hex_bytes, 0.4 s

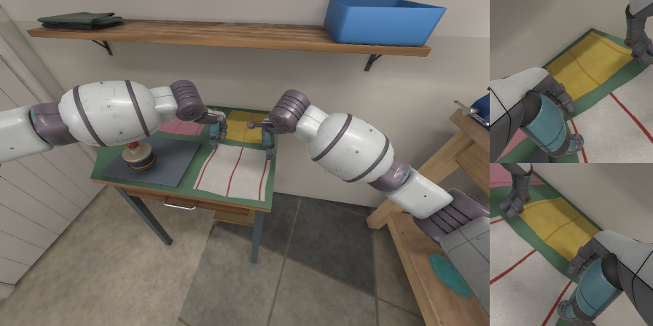R 90 458 523, 0 100 -1, -2 1 100, 51, tips 22 19 154, 30 90 155, 6 90 154. L -109 454 567, -1 100 0, -29 0 -96, 44, tips 21 -26 153, 30 -90 155, 6 -90 154. Base. Head 2 46. Camera 1239, 0 72 70, 100 0 0

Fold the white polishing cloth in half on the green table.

80080080D8008008009F28028197FF7FF8098008018037FE80080081A800800800A21800800800800800800800800800800800800800800
